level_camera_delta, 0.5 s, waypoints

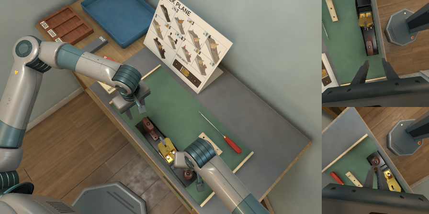R 106 895 133, 0 100 0, -100 0 5, 12. L -103 850 346, 0 100 0, -78 0 -62, 50. Base. Camera 1012, 0 92 40, 100 0 0

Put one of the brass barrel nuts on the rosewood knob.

R500516482500500500488 L500499500500499500500 B500500500
